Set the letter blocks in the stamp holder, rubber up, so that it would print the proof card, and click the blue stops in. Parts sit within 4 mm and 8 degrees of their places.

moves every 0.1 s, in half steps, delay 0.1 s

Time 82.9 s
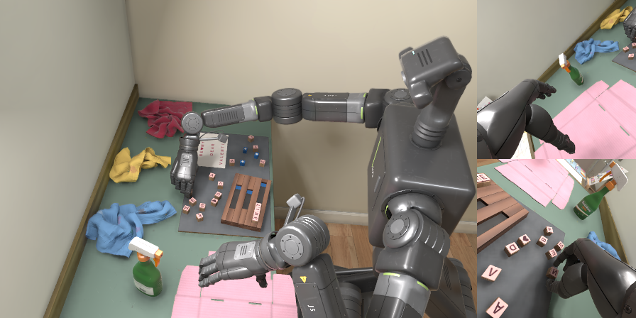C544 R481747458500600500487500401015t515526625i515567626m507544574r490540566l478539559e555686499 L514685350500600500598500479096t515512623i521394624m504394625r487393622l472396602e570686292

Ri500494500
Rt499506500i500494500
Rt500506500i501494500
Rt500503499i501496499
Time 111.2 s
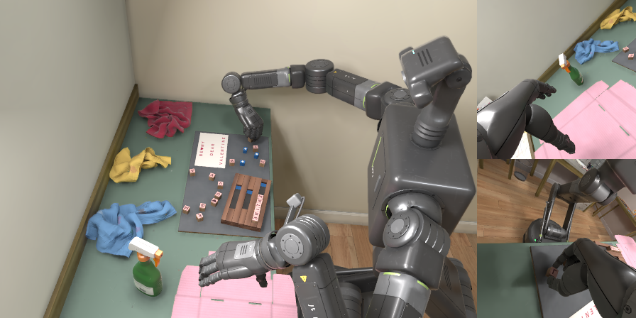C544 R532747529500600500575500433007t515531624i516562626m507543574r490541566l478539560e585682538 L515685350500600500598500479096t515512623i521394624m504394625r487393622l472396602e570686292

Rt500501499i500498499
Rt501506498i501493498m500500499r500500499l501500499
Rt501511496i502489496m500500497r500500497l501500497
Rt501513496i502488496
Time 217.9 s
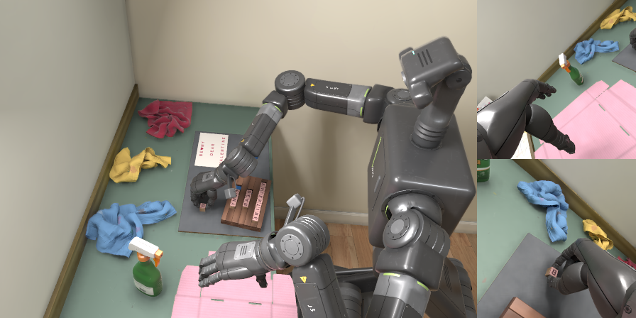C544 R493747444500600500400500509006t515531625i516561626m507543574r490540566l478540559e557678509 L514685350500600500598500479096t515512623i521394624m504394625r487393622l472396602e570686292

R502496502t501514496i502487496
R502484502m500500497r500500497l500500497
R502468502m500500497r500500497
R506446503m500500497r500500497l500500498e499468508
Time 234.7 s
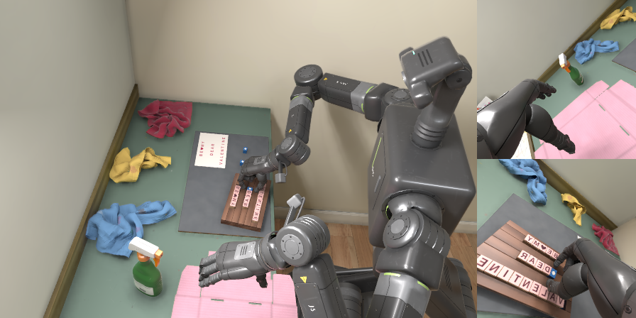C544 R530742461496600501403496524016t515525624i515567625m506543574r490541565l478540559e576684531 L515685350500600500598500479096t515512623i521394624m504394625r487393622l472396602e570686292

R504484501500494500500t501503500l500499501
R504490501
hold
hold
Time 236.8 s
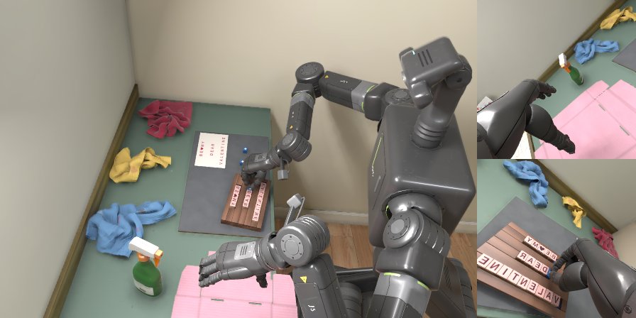C544 R530740461496600501402496521000t515541623i517552624m506543571r490540563l479539557e577683532 L515685350500600500598500479096t515512623i521394624m504394625r487393622l472396602e570686292

R501510504m500500503r500500502l500500502
R502516504r500500501
R504520503
R506524503
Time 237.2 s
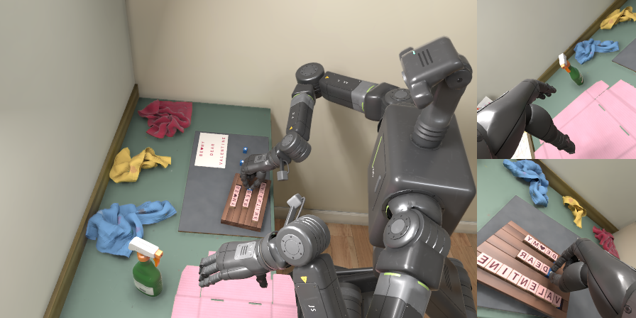C544 R530741462496600501402496521000t514539624i516555625m506543574r490540566l479539559e577683532 L515685350500600500598500479096t515512623i521394624m504394625r487393622l472396602e570686292

R507528505500500502500t501502500i500498500
R507532505500500502500t501506498i501493497m500500498r500501498l500500499
R507534505500500502500t502510497i502488496m500500497r500500497l501500497
Rt502510496i502487495m500500497r500500497
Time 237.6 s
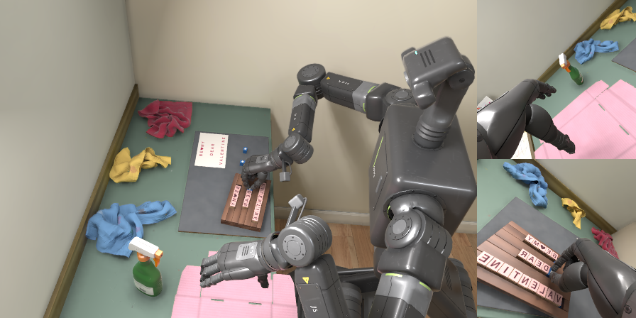C544 R530742461492600501402492521000t514541623i516556625m506543573r490540564l479539558e578685533 L515685349500600500598500479096t515512623i521394624m504394625r487393622l472396602e570686292

Rt502510497m500500497r500500497l501501497
Rm500500497r500500497
Rm500500497r500500497l500501498
R505532505i502487495
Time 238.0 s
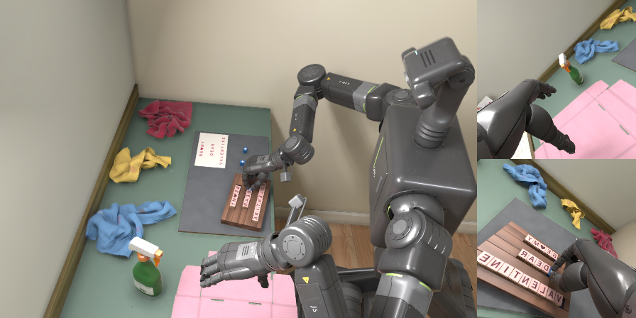C544 R530742461492600501403492521000t514541623i516556625m506544569r490540560l479540555e578685533 L515685349500600500598500479096t515512623i521394624m504394625r487393622l472396602e570686292

R505524505t502505498i502492497r500501500
R505516505t501494500i500502499m500500502r500500503l500500502
R503508506t501486501i499510500m500498504r500499504l500500503
R503502506t500484502i498512500l500500503
R504498503t500482503i498513501m500500502r500500502
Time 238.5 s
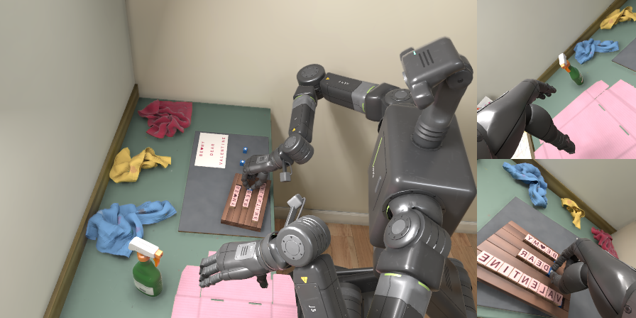C544 R531742462493600501402493521000t515536622i516559624m507542571r490540563l478540556e578685533 L515685350500600500598500479096t515512623i521394624m504394625r487393622l472396602e570686292

R502494504t500492501i498512501m500501502r500500502l500500502
R502484502t500498500i500503500e496486501
R502474502i500498500r500500502
R501464508500494500500m500501501r500501501l501499501
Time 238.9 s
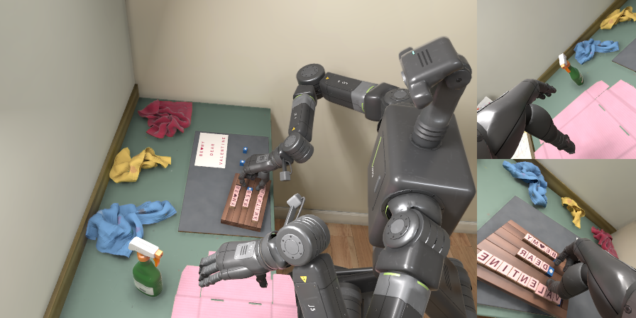C544 R531740462494600501402493521018t515525624i515571625m507543573r490539565l478540559e578683533 L515685350500600500598500479096t515512623i521394624m504394625r487393622l472396602e570686292

R498464518500484500500t500501500
R498474545500462498500
R497488569499442496500
R495496585499428496500
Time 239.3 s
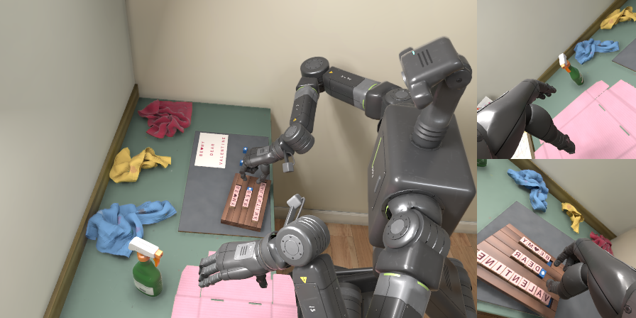C544 R530735467494600501400494505016t515525624i515568625m507544574r490540566l479539559e588676542 L514685349500600500598500479096t515512623i521394624m504394625r487393622l472396602e570686292

R495500587500426498500e606438555
R494498581500430498500e584440538
R495498571500438498500e557450523
R494496561500444498500
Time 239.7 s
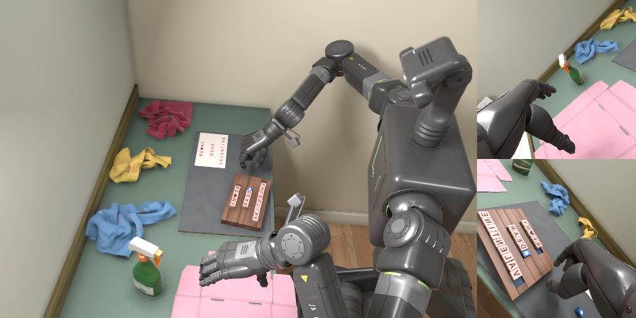C544 R530735482497600499408497461016t515525624i515568625m507544574r490540566l479539560e605666550 L515685350500600500598500479096t515512623i521394624m504394625r487393622l472396602e570686292

R494498559500448500500
R494498559500450500500
R496500559502448500500
R497500557502446498500e502520500
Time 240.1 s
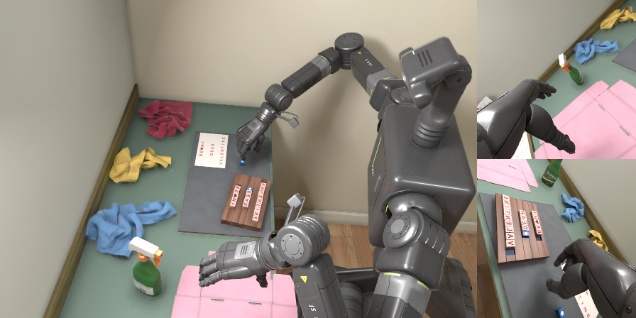C544 R528735494498600499426498433016t515525624i515568625m507544574r490540566l479539560e609663551 L515685350500600500598500479096t515512623i521394624m504394625r487393622l472396602e570686292

R496504561502442498500e494532497
R495516573502432498500e479534493
R494524577502428500500e460526487
R496528561500440500500
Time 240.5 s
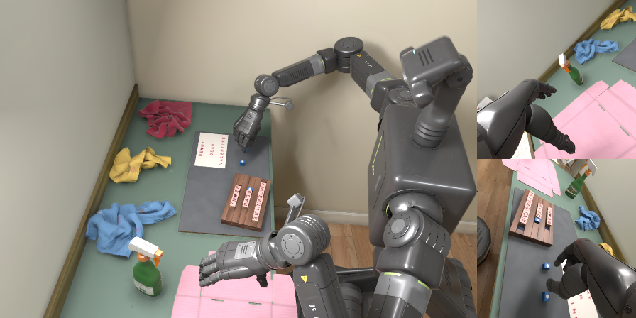C544 R527737506500600500457499410016t515525624i515568625m507544574r490540566l479539560e605669550 L515685350500600500598500479096t515512623i521394624m504394625r487393622l472396602e570686292

R497522539500460500500
R500514518
R501504506
hold
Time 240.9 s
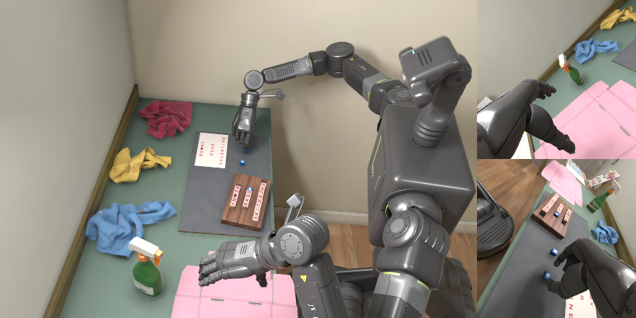C544 R527741513500600499479499402016t515525624i515568625m507544574r490540566l479539560e601671548 L514685350500600500598500479096t515512623i521394624m504394625r487393622l472396602e570686292

hold
hold
hold
R500508502502498502500
R500518502502496502500
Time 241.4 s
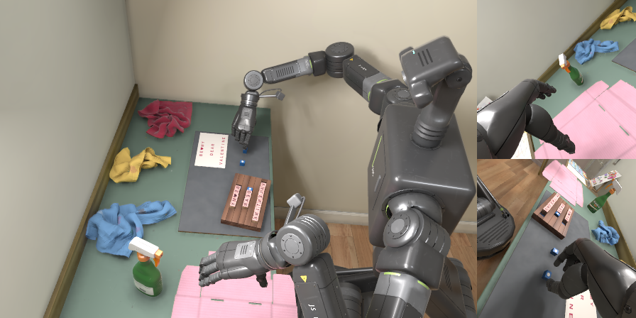C544 R527741513500600500479500402016t515525624i515568625m507544574r490540566l479539560e601671548 L515685350500600500598500479096t515512623i521394624m504394625r487393622l472396602e570686292

R500528500
R500526500
R500520500
R502514502
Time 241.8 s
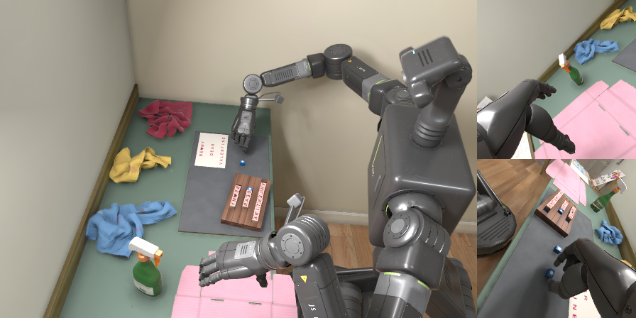C544 R527746513500600500481500402016t515525624i515568625m507544574r490540566l479539560e600673548 L515685350500600500598500479096t515512623i521394624m504394625r487393622l472396602e570686292

R502508500
hold
hold
hold
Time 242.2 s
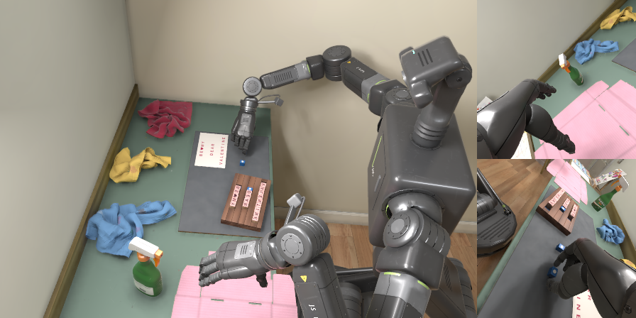C544 R527747513499600500481500402016t515525624i515568625m507544574r490540566l479539560e600673547 L515685350500600500598500479096t515512623i521394624m504394625r487393622l472396602e570686292

hold
hold
R502496498
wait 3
Rt500502500i500498500
Rt500504500i500496500
Rt500504500i500496500
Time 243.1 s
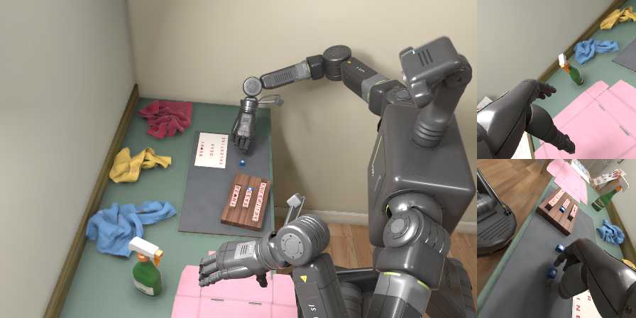C544 R527747513499600500481500402014t515526624i515568625m507544574r490540566l479539560e600673548 L515685350500600500598500479096t515512623i521394624m504394625r487393622l472396602e570686292

Rt500504500i500496500
Rt500504500i501496500
Ri501496500
Rt500504500i501496500
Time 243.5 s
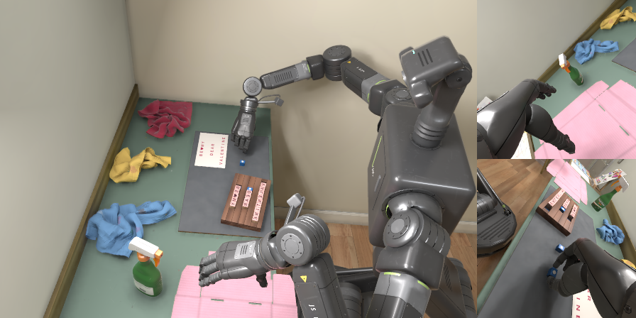C544 R527747513499600500481500402007t515531624i516563625m507544574r490540566l479539560e600673548 L515685350500600500598500479096t515512623i521394624m504394625r487393622l472396602e570686292

Rt500501499i500498499
Rt500506498i500494498m500500498r500500498l500500499
Rt501511496i501489496m500500497r500500497l500500497
R500496500t501512496i502489496m500500497
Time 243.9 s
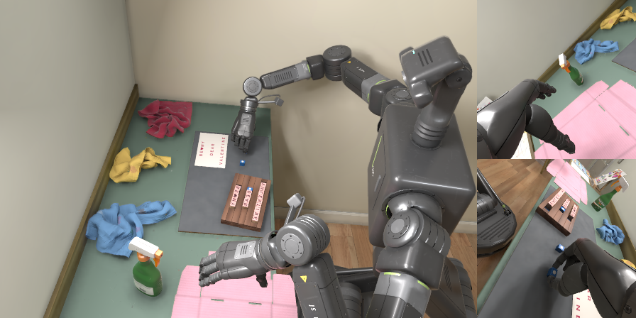C544 R527747513499600500481500402006t515532624i515561625m507544573r490540565l479539559e600673548 L515685350500600500598500479096t515512623i521394624m504394625r487393622l472396602e570686292

R500484500m500500497r500500497l501500497
R500466500t501511497m500500497r500500497
R501448496500496500500m500500497l501501498
R500438488500488498500m500500497r500500497l500500498
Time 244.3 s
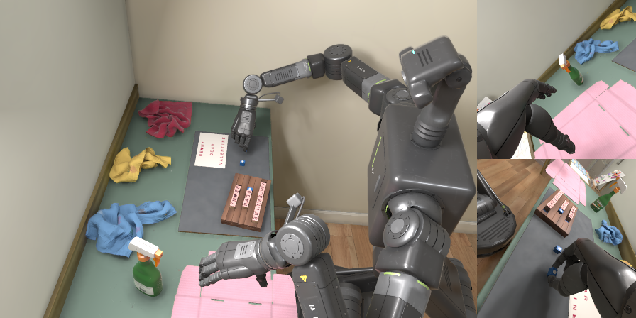C544 R527742513499600501481500402005t515533624i516561625m507544569r491540561l480540555e601672548 L515685350500600500598500479096t515512623i521394624m504394625r487393622l472396602e570686292

R497452464500466498500e470482490
R492472441500444500500m500500497r499500497l500500498e440490475
R491492418500424500500e412500459
R488498409500414500500m500500497r500501498l500501498e402506446
